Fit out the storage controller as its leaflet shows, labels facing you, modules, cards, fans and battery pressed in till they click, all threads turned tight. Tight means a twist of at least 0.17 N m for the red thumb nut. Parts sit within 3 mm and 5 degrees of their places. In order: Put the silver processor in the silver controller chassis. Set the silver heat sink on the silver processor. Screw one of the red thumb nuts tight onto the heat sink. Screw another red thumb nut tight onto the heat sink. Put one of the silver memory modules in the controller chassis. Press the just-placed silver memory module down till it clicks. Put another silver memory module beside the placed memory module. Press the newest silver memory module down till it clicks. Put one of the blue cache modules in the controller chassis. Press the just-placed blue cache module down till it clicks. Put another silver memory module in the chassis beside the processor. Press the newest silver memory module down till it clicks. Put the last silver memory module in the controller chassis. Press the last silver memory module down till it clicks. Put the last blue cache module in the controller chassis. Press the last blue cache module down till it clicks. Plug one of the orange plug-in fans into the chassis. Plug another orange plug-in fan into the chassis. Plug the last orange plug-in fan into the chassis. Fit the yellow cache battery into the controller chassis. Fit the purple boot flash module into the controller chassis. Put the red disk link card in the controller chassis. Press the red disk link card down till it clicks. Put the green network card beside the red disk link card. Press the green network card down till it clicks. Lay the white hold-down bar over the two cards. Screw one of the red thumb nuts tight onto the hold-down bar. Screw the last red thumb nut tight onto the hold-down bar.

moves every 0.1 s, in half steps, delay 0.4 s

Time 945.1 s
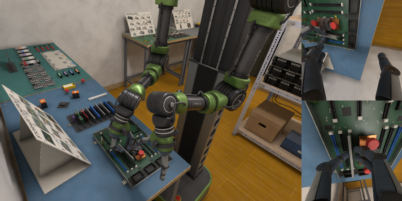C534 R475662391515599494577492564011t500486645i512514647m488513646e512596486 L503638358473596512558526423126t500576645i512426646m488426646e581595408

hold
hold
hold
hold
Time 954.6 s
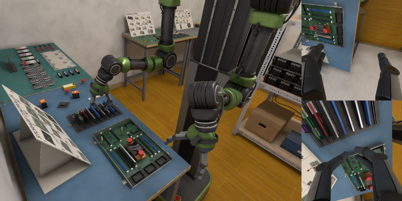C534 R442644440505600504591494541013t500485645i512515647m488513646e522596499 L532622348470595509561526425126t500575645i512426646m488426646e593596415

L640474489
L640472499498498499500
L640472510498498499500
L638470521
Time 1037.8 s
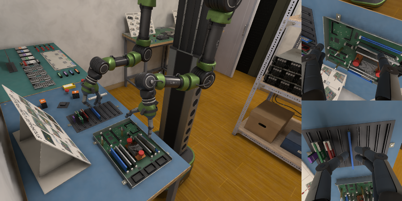C534 R424657463504600503578495563014t500484646i512515646m488515646e489605540 L490651418469594511570531436126t500575646i512426647m488426646e570605465

hold
hold
hold
hold
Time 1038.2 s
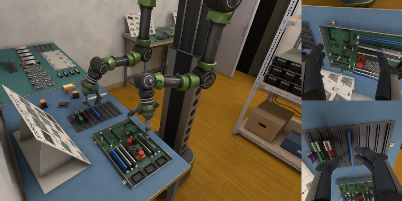C534 R424657463504600503578495563014t500484646i512515646m488515646e489605540 L490652418473596512558526423126t500575646i512426647m488426646e570605465

R503500499 L502500501
L503500499
hold
hold
R502498501
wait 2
R502508501 L504508505
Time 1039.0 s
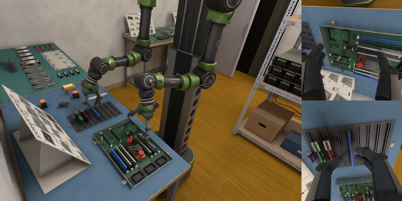C534 R424658462504600503578495563014t500484646i512515646m488515646e489605539 L490653418473596512558526423126t500575646i512426647m488426646e571605465

R502516501501498498500 L505514508
R502526501 L503518507500502500500
R502528501 L501516503
R502524501 L500516500
R502518501t500504500i500496500m500496500 L500522500500500500500
R500512500t500505500m500495500 L502528501
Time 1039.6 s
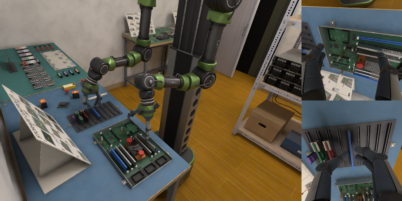C534 R424659462504600504578495563014t500484646i512515646m488515646e489605539 L490654419473596512558526423126t500575646i512426647m488426646e571605466

R501508498t500505500i500495500 L503534499
Rt500505500i500495500m500495500 L504538500
Rt500505500i500495500m500495500 L504540500
Rt500501500i500499500m500498500
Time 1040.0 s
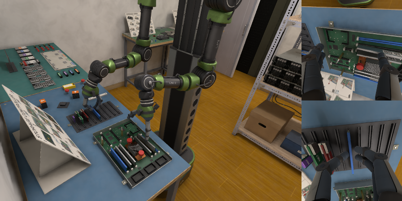C534 R424663463505600504577494563013t500485646i512514646m488514647e489605539 L490655419474596510558524422126t500575646i512426647m488426646e571605466

R500502496500500500500t500507497i500495498m500495498
R501502498t500513493i500490495m500490495 L504526498
Rt500519490i500486493m500487493 Lt500497501
Rt500517491i500487494 Lt500496501
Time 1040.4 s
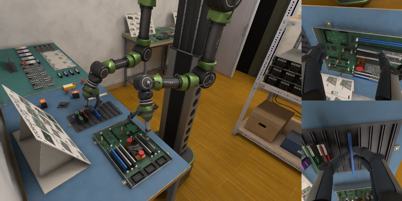C534 R424664463504600504577494563004t500489646i512510647m488510647e488605539 L490657419476597506559520422126t500576645i512426647m488426646e571605465

Rt500517491i500486494m500486494
Lt500496502
R500500496 Lt500496502
R502500494 Lt500496503
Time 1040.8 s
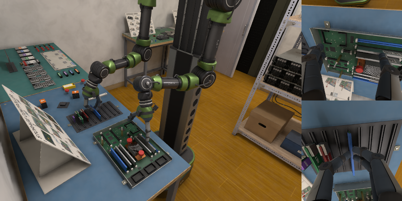C534 R424664463505600503577494563001t500491645i512509646m488509646e489605539 L490658419477597506559519422126t500577645i512426647m488426646e571605465

R501500491
Lt500495503
hold
R500500496 Lt500494502
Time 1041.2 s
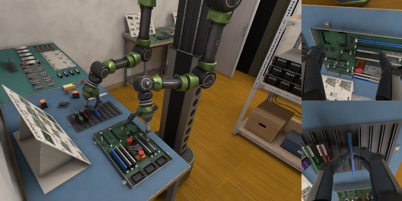C534 R424664463504600503577494563000t500491645i512509646m488509646e489605539 L490658419477597505560519422126t500577644i512426647m488426646e571605465

hold
Lt500494502
L502518497
L499506494
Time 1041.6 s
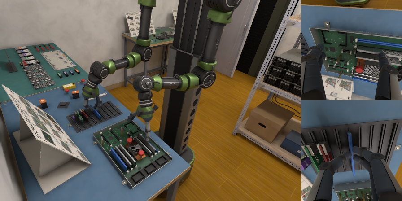C534 R424664462505600504577494563000t500491645i512509646m488509646e488605539 L490658419477597505560518422126t500577645i512426647m488426646e571605465

L497500493t500494502
L496498495
L498498496t500494502
hold
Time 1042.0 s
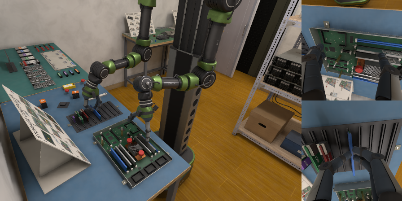C534 R424664462505600504577494563000t500491645i512509646m488509646e488605539 L490658419477597505560519422126t500576645i512426647m488426646e571605465

L499498502
L499494502
L501482503
L501464503t500497502
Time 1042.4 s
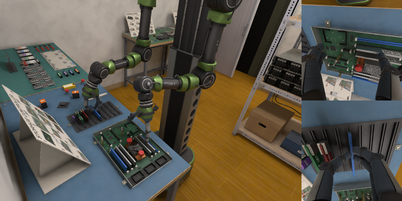C534 R424664462505600504577494563000t500491645i512509646m488509646e488605539 L490657418476597509559522422126t500575645i512426647m488426646e570605465

L501460503t500502500
L501470503t500504499
Lt500504498
L502494501
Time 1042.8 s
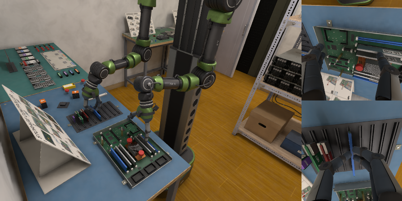C534 R424664462505600504577494563000t500491645i512509646m488509646e488605539 L490656418474596511558524422126t500571647i512426647m488426646e570605465

hold
hold
R503474499 L518476483
R509450496 L537454464
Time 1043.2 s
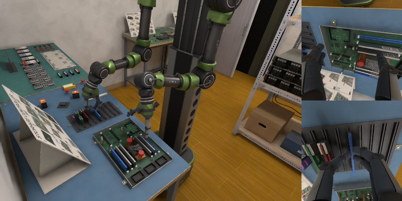C534 R424664462505600504577494563000t500491645i512509646m488509646e488605539 L490651418473596511558525422126t500573646i512426647m488426646e570605465

R532430480497500501500t500516492m500485493 L558448442
R562428461497500498500 L575458426
R591442442497500498500 L584472418
R610462430497500498500 L589478412
